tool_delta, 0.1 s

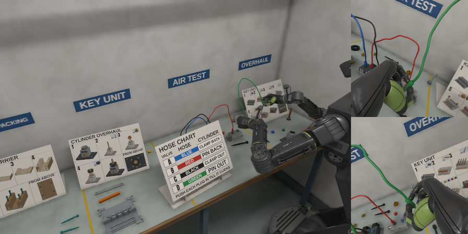R 551 777 1386, -85 53 0, 0 0 100, 1, tips 18 35 106, 19 57 107, 6 46 63, -10 44 56, -22 42 51. L 418 840 1286, 35 54 77, 91 1 -42, 1, tips 18 -35 106, 18 -58 107, 7 -45 62, -10 -43 56, -22 -42 50. Base. Camera 1055, -2 52 85, 100 5 0

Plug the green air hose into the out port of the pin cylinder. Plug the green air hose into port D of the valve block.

R500500498500500500499t500508497i502491494m500500500r500500500l500500500 L501501500500500500499t501492496i502508495m500501501r500500500l501500500 B522480512
